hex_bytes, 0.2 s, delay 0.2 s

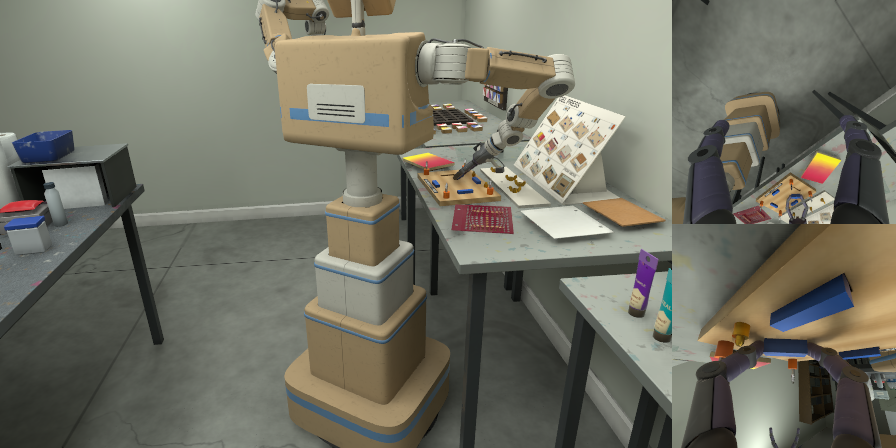R 412 556 1663, -54 71 45, -64 0 -77, 44, tips 0 -29 146, 0 32 146. L -84 281 2035, 0 100 0, 65 0 76, 126, tips 0 75 146, 0 -74 147. Base. Camera 1412, -2 40 92, 100 6 0

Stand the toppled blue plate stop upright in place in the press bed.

7DC7FC7E080593A7FFC3A800800800800800800800800800800800800000800800800800800800800800800
